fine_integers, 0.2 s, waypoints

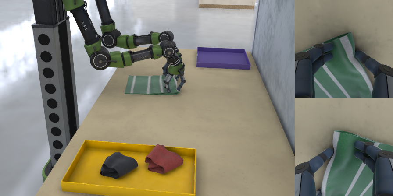R 560 -61 820, -10 -5 -99, -86 -50 11, 44, tips 0 -31 145, 12 29 147, -12 29 147. L 538 119 820, -11 5 -99, 90 -41 -12, 45, tips 0 33 145, 12 -29 147, -12 -30 146. Base. Camera 639 -1762 1571, -12 90 -43, 99 13 0
55951,-6081,82001,26430,-15125,-854,4359,0,-3142,14525,1151,2931,14667,-1152,2925,14666,53797,11875,82017,-25586,-16410,941,4520,0,3252,14504,1151,-2948,14668,-1152,-3008,14626,0,0,0

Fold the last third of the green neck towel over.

55372,-6462,81535,26343,-15072,-952,3521,0,-2738,14528,1151,2431,14667,-1151,2425,14666,53239,12111,81651,-25523,-16365,1033,3761,0,2852,14504,1151,-2448,14668,-1152,-2608,14626,-11,-5,3
